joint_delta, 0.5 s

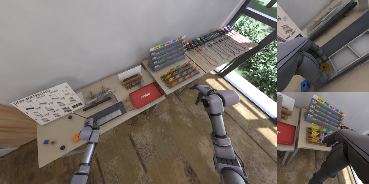R joints 8 35 117 30 -84 15, 500 -400 352, 0 0 -100, 100 0 0, 96, tips 15 -12 123, 26 105 124, 5 106 125, -16 106 122, -40 102 103. L joints -18 14 88 -12 -39 42, 352 405 47, 0 0 -100, -89 -45 0, 34, tips 14 -21 125, 23 -70 125, 5 -70 125, -11 -40 66, -27 -38 60. Torso joints 597. Base. Head 0 63. Camera 223 0 950, 45 0 -89, 0 -100 0

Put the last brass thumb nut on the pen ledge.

Rt500500500 L438524587473444592506t501502500i500496500m500496500r500500500l500500500 B500500500
